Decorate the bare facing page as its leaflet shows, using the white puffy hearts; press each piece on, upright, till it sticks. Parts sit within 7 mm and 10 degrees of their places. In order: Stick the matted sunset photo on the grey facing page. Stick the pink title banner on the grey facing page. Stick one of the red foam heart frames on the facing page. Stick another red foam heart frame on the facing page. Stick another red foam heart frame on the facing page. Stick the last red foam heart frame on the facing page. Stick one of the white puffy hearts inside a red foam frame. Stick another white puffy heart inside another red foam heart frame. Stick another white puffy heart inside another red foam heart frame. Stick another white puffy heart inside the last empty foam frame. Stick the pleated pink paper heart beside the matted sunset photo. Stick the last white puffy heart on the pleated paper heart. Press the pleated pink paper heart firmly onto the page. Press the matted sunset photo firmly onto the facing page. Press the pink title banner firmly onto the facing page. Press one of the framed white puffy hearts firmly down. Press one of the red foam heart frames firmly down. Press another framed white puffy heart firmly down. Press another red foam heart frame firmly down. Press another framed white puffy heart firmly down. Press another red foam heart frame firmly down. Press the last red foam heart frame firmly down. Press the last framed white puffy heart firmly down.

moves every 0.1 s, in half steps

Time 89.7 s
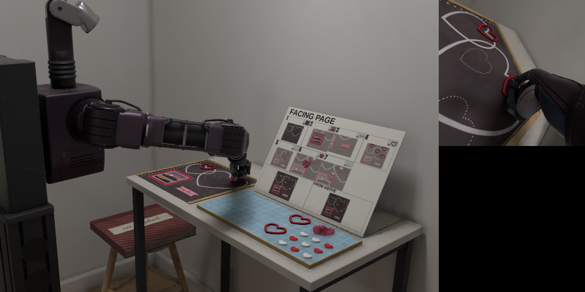C516 R512641629500600500528500596000t515534589i518542590m506536556r492534550l482534545e501580542

R496488496t500499500i498501500m500500502r500500501l500500501
R495470487t500492501i497510501m499500505l501498503e509476484
R494452475t500490501i496513501m499500505r500500505l500499505
R486454451m500500504
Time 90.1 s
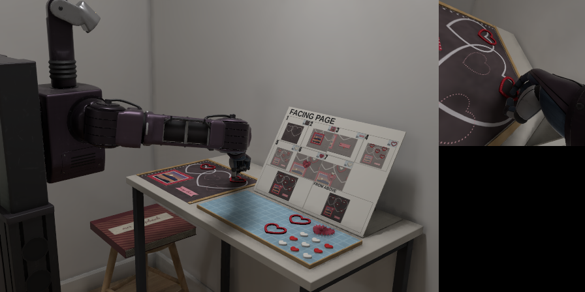C516 R511635625500600500528500596004t515527590i515551591m505536560r492534553l482532549e503576539

R480464426500498500500
R481476407
R483486396499498501500
R491494393499498501500
